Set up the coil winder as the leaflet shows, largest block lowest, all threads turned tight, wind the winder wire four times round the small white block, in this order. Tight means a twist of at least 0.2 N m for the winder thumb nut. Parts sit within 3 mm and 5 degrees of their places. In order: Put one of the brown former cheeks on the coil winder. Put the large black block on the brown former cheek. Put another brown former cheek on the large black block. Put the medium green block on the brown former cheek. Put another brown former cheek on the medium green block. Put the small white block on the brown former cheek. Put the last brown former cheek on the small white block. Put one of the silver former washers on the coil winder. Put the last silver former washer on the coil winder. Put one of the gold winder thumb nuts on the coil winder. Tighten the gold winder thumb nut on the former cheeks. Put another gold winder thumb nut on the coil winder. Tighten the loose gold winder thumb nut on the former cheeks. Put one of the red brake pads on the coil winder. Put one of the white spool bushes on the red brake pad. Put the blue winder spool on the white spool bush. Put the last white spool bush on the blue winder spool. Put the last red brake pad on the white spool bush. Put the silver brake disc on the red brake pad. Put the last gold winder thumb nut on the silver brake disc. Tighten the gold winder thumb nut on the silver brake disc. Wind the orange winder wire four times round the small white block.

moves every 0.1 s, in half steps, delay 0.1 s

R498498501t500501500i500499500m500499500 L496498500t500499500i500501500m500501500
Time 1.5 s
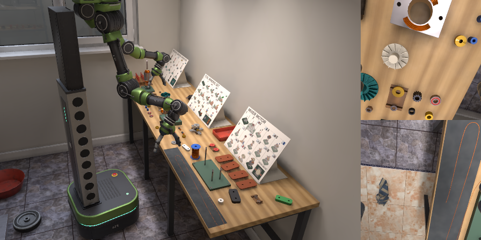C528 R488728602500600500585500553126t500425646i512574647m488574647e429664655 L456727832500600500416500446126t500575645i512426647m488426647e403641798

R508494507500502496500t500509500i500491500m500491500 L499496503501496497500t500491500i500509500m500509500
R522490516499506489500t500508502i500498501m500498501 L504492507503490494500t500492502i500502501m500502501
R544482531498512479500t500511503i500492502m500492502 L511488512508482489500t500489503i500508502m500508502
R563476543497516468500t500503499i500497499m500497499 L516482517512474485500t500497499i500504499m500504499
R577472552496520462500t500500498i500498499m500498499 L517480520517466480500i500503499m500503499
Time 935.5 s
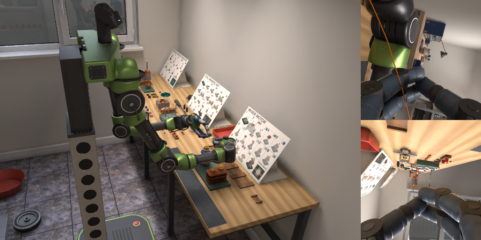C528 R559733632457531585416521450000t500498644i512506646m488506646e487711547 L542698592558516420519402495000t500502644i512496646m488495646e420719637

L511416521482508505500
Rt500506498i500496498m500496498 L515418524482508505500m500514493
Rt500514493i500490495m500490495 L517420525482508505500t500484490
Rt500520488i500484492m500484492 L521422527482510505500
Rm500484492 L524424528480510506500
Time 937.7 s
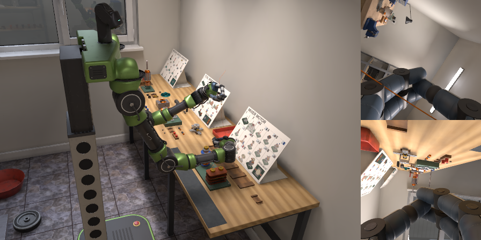C528 R559733632457531585416521450000t500502642i512504645m488504645e487711547 L559651610539486409534410528000t500499642i512497645m488497645e453710644

R482472491508502498500 L498426526507486467500
R478468489510502497500 L497416533508484460500
R475466486511502499500 L495414539509482457500
R473466483512502498500 L495420546509480457500
R469466480511502499500 L491430552509480457500
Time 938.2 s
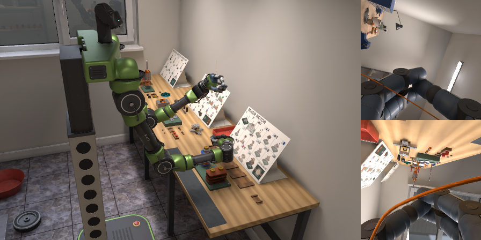C528 R556728630459527587416525452000t500502642i512504645m488504645e483713545 L559638615543481412511404526000t500499642i512497645m488497645e458707646

R466466479511500499500 L488440558505480459500
R463466477511500499500 L484454565502480461500
R460468476510500497500t500512493i500487494m500488494 L482464568498478465500
R458472472510502497500t500508496i500492496m500492496 L479476568495478469500
R456476471508502498500t500514492i500487493m500487494 L479484563492480472500
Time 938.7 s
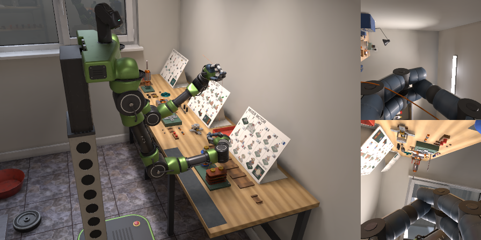C528 R550721626460521589416529455000t500502642i512504645m488504645e475716542 L557627627549471418480404522000t500499642i512497645m488497645e462705651

R455478470509500500500t500516490i500485492m500486493 L478490557494482476500
R455484470506500499500 L480494549492486481500
R453488471506500499500 L482498539493488488500
R453492471506502499500 L485502531494490492500
R451496471506500499500 L483506523495492494500
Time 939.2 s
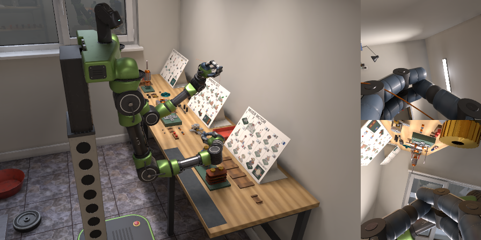C528 R541717620461517590416533457000t500503642i512504645m488504645e465718538 L554624639553459426463410523000t500499642i512497645m488497645e459706653

R454498472506500499500 L484506517495494494500
R458500477505500497500 L488506511495494496500
R471500484 L490504507
R482500491
R491500496
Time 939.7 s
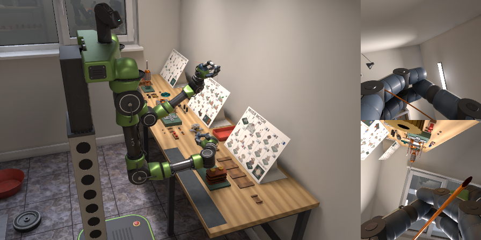C528 R533717615462514591416535459000t500503642i512504645m488504645e456720535 L551626643555455430459412524000t500499642i512497645m488497645e456708653

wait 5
R499500498 L496498497
hold
hold
L497498499
hold
hold
R489498488 L494498501
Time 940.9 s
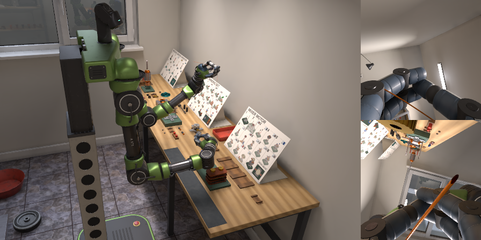C528 R532717615462514591416536459000t500503642i512504645m488504645e455720535 L551626643556455430459412524000t500499642i512497645m488497645e455708652

R483500475 L491498500
R469502462 L485498501
R461506460 L479498502
R451516476496498502500 L472500503
R450526499492496502500 L471502504503500501500
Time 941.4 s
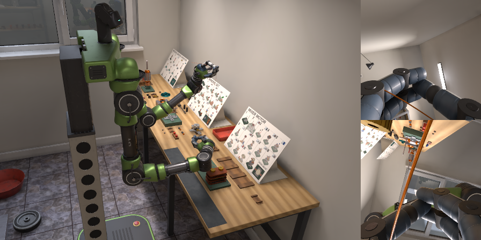C528 R527718609462514591416535459000t500503642i512504645m488504645e450720534 L549626643556455430459412524000t500499642i512497645m488497645e454709652

R453534522490494503500 L471504501504502503500
R460540535490494503500 L475504500
R465544541490496503500 L477506494504502503500
R469548541489496501500 L479508491504502503500
R473554535489496501500 L480512483506504503500
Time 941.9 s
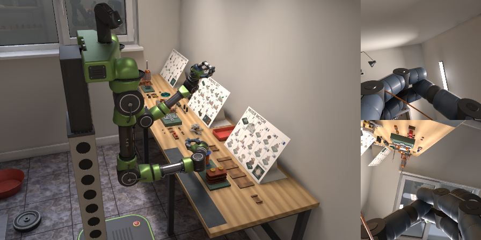C528 R519726614458519589417531454000t500503642i512504645m488504645e445720532 L544627643556457429461411523000t500499642i512497645m488497645e450710652

R476558528488496502500 L483514475508506507500
R481564519486496503500 L484518465509508509500
R484566513486498503500 L488520456510508511500
R486568507485498501500 L491526444508508511500
R488568504483498502500 L491528430509508513500
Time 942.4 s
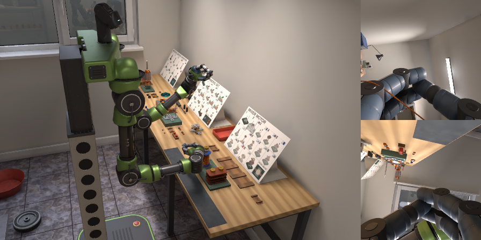C528 R515738619456526586417525449000t500503642i512504645m488504645e445720532 L541631637555464425466408519000t500499642i512497645m488497645e447712651

R488566504483498502500 L490532413512510514500
R487562505485498501500 L491532396515510515500
R486554503484500499500 L491530383515512515500
R485546497486500498500t500514491 L491524376515512515500
R484536486485500501500t500508494i500490495m500490495 L492512373514512513500
